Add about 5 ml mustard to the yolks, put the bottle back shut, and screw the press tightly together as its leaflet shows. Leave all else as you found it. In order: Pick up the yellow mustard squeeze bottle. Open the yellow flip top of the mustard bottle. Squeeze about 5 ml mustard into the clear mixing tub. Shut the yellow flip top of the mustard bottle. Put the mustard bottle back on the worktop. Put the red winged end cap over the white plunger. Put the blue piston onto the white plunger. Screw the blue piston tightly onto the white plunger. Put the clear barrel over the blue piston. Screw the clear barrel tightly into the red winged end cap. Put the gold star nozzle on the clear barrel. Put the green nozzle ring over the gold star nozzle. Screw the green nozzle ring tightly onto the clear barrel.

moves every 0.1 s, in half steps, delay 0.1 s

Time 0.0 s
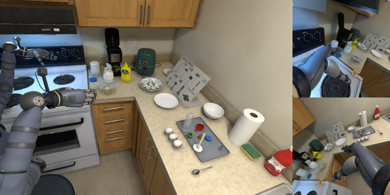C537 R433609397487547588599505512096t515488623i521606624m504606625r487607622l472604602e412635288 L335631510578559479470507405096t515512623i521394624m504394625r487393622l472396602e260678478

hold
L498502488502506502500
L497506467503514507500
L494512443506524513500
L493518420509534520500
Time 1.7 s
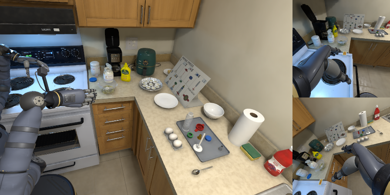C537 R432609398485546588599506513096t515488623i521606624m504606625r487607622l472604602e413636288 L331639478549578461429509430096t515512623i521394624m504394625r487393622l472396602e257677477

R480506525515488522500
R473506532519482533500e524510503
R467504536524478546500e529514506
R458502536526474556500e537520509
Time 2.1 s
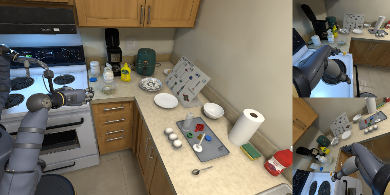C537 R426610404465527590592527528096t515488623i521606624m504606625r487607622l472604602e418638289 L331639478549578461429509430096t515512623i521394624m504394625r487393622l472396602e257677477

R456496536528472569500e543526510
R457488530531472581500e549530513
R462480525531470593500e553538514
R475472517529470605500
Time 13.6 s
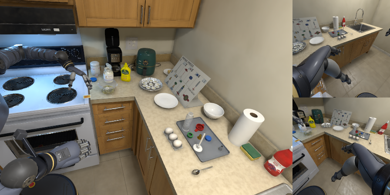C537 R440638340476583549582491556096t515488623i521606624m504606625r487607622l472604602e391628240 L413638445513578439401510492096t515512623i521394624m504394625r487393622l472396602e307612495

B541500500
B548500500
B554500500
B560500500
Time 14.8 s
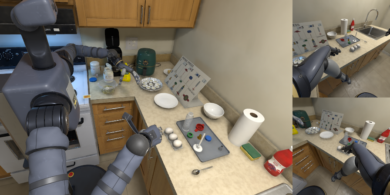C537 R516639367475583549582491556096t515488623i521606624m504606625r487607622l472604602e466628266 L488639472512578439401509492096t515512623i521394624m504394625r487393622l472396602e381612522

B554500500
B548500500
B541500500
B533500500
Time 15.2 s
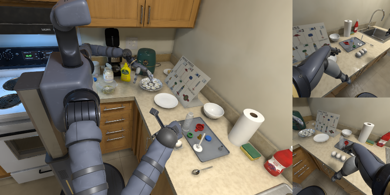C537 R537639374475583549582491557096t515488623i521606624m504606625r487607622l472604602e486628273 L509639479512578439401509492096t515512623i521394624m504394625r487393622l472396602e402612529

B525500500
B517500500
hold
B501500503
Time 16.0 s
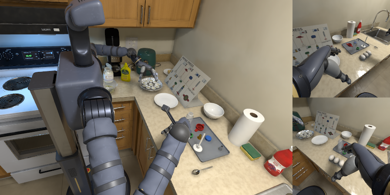C537 R544639381473583548580491560096t515488623i521606624m504606625r487607622l472604602e498628279 L512639485515578440401509488096t515512623i521394624m504394625r487393622l472396602e403612531

R500498502 L498500502 B500500536
R498498502 B500500543
B500500548
B500500554
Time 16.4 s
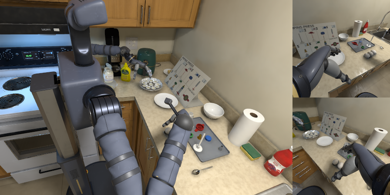C537 R545639396467583544571491570096t515488623i521606624m504606625r487607622l472604602e513628288 L499639495522578442404509475096t515512623i521394624m504394625r487393622l472396602e386611526

B500500559
L500500502 B500500564
R500500502 B500500568
B500500572
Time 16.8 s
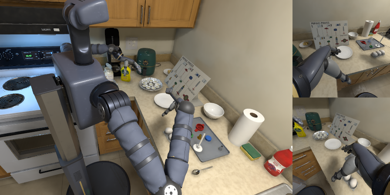C537 R542639419459583537557491582096t515488623i521606624m504606625r487607622l472604602e532628306 L479639507533578447410509457096t515512623i521394624m504394625r487393622l472396602e361611515

B500500575
B500500578
B500500580
B500500582
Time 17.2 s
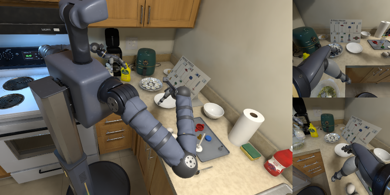C537 R533639444452583527536491593096t515488623i521606624m504606625r487607622l472604602e549628333 L451639515544578457423509437096t515512623i521394624m504394625r487393622l472396602e334611495

L498500500 B500500583
B500500583
B500500583
B500500583
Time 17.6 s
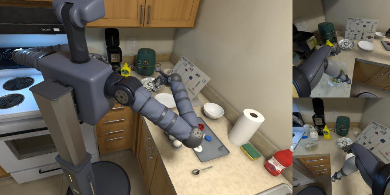C537 R517639469446583513511491599096t515488623i521606624m504606625r487607622l472604602e561628365 L419639516554578469441509420096t515512623i521394624m504394625r487393622l472396602e312611468

B500500581
B500500579
B500500577
B500500574
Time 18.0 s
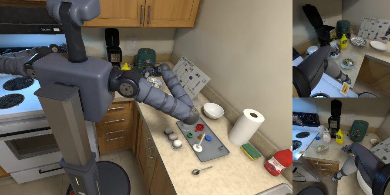C537 R496639488445583500487491599096t515488623i521606624m504606625r487607622l472604602e564628398 L390639510560578483462509408096t515512623i521394624m504394625r487393622l472396602e297611437

B500500569
B500500565
L502500500 B500500561
B500500556
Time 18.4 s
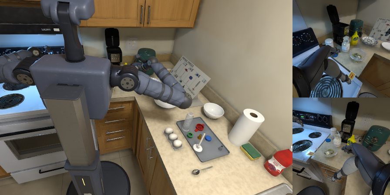C537 R476639499446583489467491594096t515488623i521606624m504606625r487607622l472604602e560628425 L367639499562578496482509402096t515512623i521394624m504394625r487393622l472396602e291611409

B500500550
B500500544
B500500538
R502500498 L502500500 B500500532
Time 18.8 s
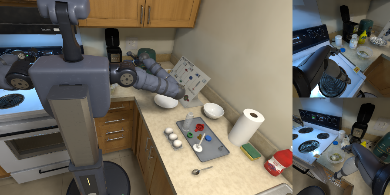C537 R461639505448583481454491588096t515488623i521606624m504606625r487607622l472604602e555628442 L353639490562578504496509401096t515512623i521394624m504394625r487393622l472396602e291611390

B500500525
R502500500 B500500518
R502500500 L502500500 B500500511
hold
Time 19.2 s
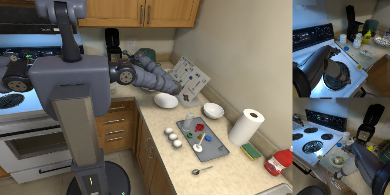C537 R455639506449583478449491586096t515488623i521606624m504606625r487607622l472604602e552628449 L348639485562578508502509400096t515512623i521394624m504394625r487393622l472396602e291611382

hold
hold
Lt505497501i500497499m500499500 B500500500
Lt534476501i501487494m500492499r500497499
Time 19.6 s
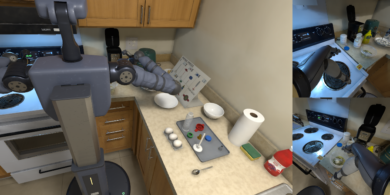C537 R455639506449583478449491586096t515488623i521606624m504606625r487607622l472604602e552628450 L348639485562578508502509400096t516512623i521394624m504394625r487393622l472396602e291612382

Lt557446489i503478488m500478495r499488496l498496497
Lt554419469i505468477m500465486r497475488l494493495
Lt517410453i505474479m500468483r496472484l491487489
Lt486432460m501479486r497480486l490484486
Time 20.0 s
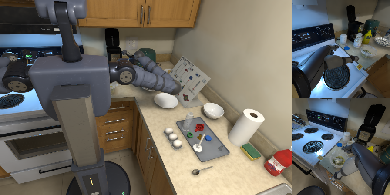C537 R455639506449583478449491586096t515488623i521606624m504606625r487607622l472604602e552628450 L348639485562578508502509400046t578421588i526362603m504357611r484366608l466389597e291612382

Li501494494m501489491r498489491l493488489
Lt486487493i500499499m500497497r499496496l497494494
Lt494502505i501504504m500519512r500508506l499499498
Lt493511513i502514512m500576516r503554519l502524514
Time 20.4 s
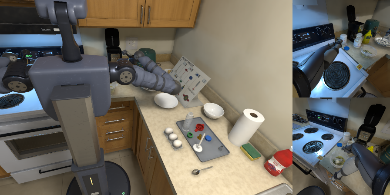C537 R454639506449583478449491586096t515488623i521606624m504606625r487607622l472604602e552628450 L348639485562578508502509400026t558399577i527360601m504355609r483361604l461380589e291612382

Lt485518517i503521516m501605479r506595494l511566509
Lt478517513i501526516m501584444r506590454l517581476
Lt481511507i501517509r504551441l512556454
Lt489507502i500510505l508520459
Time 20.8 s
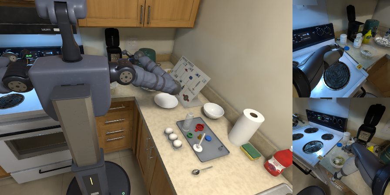C537 R455639506449583478449491586096t515488623i521606624m504606625r487607622l472604602e552628450 L348639485562578508502509400000t536417594i529387620m505460572r490464575l475463575e291612382

Lt496503500
Lt500503500m500500498r500499494l501499495
R509500509500502502500t500505501i500495501m500495500r500495500l500497502 Ll500499496
R527498524497506504500
